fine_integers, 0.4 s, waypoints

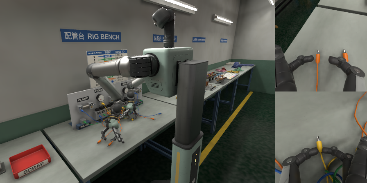R 421 -17 8, -43 37 -83, 39 90 21, 8, tips 0 -16 130, 23 102 129, 0 9 131, -23 103 128. L 288 330 31, -30 60 -74, 94 32 -12, 36, tips 0 28 129, 23 -103 129, 0 -26 130, -23 -102 130. Base. Camera -458 797 637, 67 -68 -29, -72 -70 -2
42107,-1718,754,-4480,-25586,-4166,760,0,-1589,12989,2303,10248,12932,0,941,13113,-2303,10279,12828,28787,32999,3088,-14680,-19575,-4250,3608,0,2784,12901,2303,-10267,12917,0,-2594,13036,-2303,-10226,12955,0,0,0

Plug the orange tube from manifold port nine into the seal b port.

42325,-2033,3916,-3169,-26294,-4502,0,0,0,11980,2303,10365,12825,0,-1461,11408,-2303,10315,12792,28797,33008,3083,-14715,-19566,-4272,3646,0,2788,12896,2303,-10217,12910,0,-2619,13027,-2303,-10260,12942,35,-3,-4
